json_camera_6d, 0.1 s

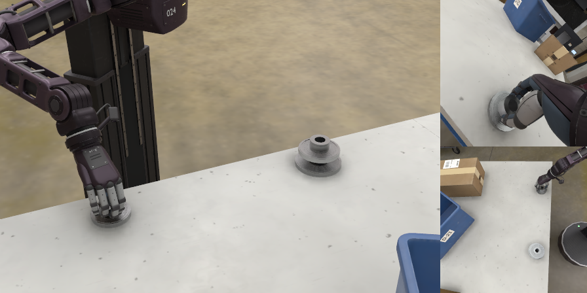R -201 108 1067, 2 85 53, 57 43 -70, 34, tips 13 14 104, 18 59 106, 3 62 105, -10 55 102, -23 56 92. Camera 685, -1 -84 -54
{"arm": {"position": [-0.201, 0.108, 1.067], "rotation": [0.819, -0.317, 0.478, 0.573, 0.430, -0.698], "gripper": 0.034, "thumb": [0.013, 0.014, 0.104], "index": [0.018, 0.059, 0.106], "middle": [0.003, 0.062, 0.105], "ring": [-0.010, 0.055, 0.102], "little": [-0.023, 0.056, 0.092]}}

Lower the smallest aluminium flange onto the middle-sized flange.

{"arm": {"position": [-0.201, 0.105, 1.066], "rotation": [0.820, -0.315, 0.479, 0.573, 0.430, -0.698], "gripper": 0.019, "thumb": [0.014, 0.028, 0.102], "index": [0.017, 0.050, 0.103], "middle": [0.003, 0.057, 0.104], "ring": [-0.010, 0.054, 0.102], "little": [-0.023, 0.055, 0.092]}}
